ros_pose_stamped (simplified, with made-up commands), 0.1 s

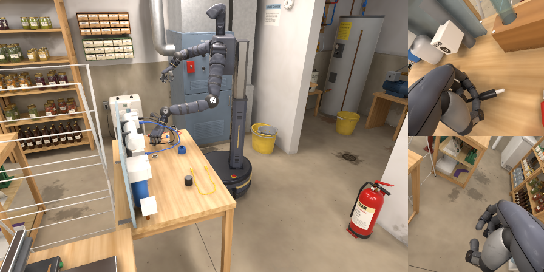R 469 5 271, -3 13 -99, 97 23 0, 8, tips 18 30 106, 18 64 108, 6 43 74, -10 41 66, -21 40 60. L 465 581 17, -3 7 -100, -48 -87 -5, 0, tips 18 -38 107, 19 -53 109, 7 -44 64, -9 -41 57, -21 -40 52. Base. Camera 119 1928 766, 3 -89 -45, -100 -3 -1
right_pose: {position: {x: 0.4685, y: 0.0045, z: 0.2712}, orientation: {x: -0.620, y: -0.781, z: -0.042, w: 0.056}}
right_gripper: {position: 0.0081}
right_thumb: {thumb_x: 0.0176, thumb_y: 0.0303, thumb_z: 0.1061}
right_index: {index_x: 0.0177, index_y: 0.0637, index_z: 0.1076}
right_middle: {middle_x: 0.0062, middle_y: 0.0431, middle_z: 0.0740}
right_ring: {ring_x: -0.0097, ring_y: 0.0405, ring_z: 0.0661}
right_little: {little_x: -0.0211, little_y: 0.0396, little_z: 0.0596}
left_pose: {position: {x: 0.4648, y: 0.5812, z: 0.0171}, orientation: {x: -0.968, y: 0.250, z: 0.024, w: 0.030}}
left_gripper: {position: 0.0000}
left_thumb: {thumb_x: 0.0177, thumb_y: -0.0376, thumb_z: 0.1068}
left_index: {index_x: 0.0190, index_y: -0.0527, index_z: 0.1085}
left_middle: {middle_x: 0.0067, middle_y: -0.0443, middle_z: 0.0635}
left_ring: {ring_x: -0.0095, ring_y: -0.0409, ring_z: 0.0570}
left_little: {little_x: -0.0213, little_y: -0.0402, little_z: 0.0518}
base: {forward: 0.0000, left: 0.0000, turn_left: 0.000}

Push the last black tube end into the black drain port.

right_pose: {position: {x: 0.4683, y: 0.0044, z: 0.2714}, orientation: {x: -0.620, y: -0.781, z: -0.042, w: 0.056}}
right_gripper: {position: 0.0082}
right_thumb: {thumb_x: 0.0175, thumb_y: 0.0303, thumb_z: 0.1061}
right_index: {index_x: 0.0176, index_y: 0.0633, index_z: 0.1076}
right_middle: {middle_x: 0.0066, middle_y: 0.0435, middle_z: 0.0735}
right_ring: {ring_x: -0.0098, ring_y: 0.0407, ring_z: 0.0653}
right_little: {little_x: -0.0209, little_y: 0.0396, little_z: 0.0597}
left_pose: {position: {x: 0.4643, y: 0.5817, z: 0.0279}, orientation: {x: -0.969, y: 0.245, z: 0.019, w: 0.030}}
left_gripper: {position: 0.0005}
left_thumb: {thumb_x: 0.0196, thumb_y: -0.0507, thumb_z: 0.0987}
left_index: {index_x: 0.0218, index_y: -0.0395, index_z: 0.0999}
left_middle: {middle_x: 0.0066, middle_y: -0.0447, middle_z: 0.0630}
left_ring: {ring_x: -0.0100, ring_y: -0.0414, ring_z: 0.0565}
left_little: {little_x: -0.0213, little_y: -0.0412, little_z: 0.0508}
